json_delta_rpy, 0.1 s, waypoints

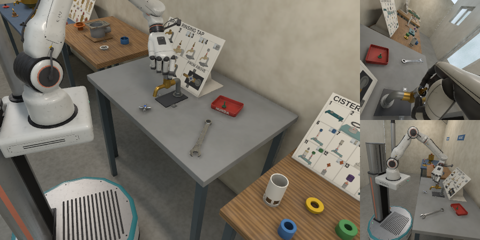R 539 144 975, -1 -3 -100, -3 -100 3, 16, tips 24 39 154, 25 90 156, 9 64 89, -15 61 80, -31 60 72. Base. Camera 223 -875 1570, 28 73 -62, 94 -33 4

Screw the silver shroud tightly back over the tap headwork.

{"arm": {"position": {"x": -0.2, "y": 0.2, "z": -2.6}, "rotation": {"roll": -0.1, "pitch": 0.7, "yaw": -15.2}, "grip": 0.01, "thumb": {"thumb_x": 1.2, "thumb_y": 7.1, "thumb_z": -2.0}, "index": {"index_x": 0.9, "index_y": -5.9, "index_z": -2.1}, "middle": {"middle_x": 0.0, "middle_y": -0.8, "middle_z": -0.3}, "ring": {"ring_x": 0.5, "ring_y": -0.1, "ring_z": 0.3}, "little": {"little_x": 0.7, "little_y": -0.1, "little_z": 0.0}}, "base": {"forward": 0.1, "left": -0.4, "turn_left": 0.0}}
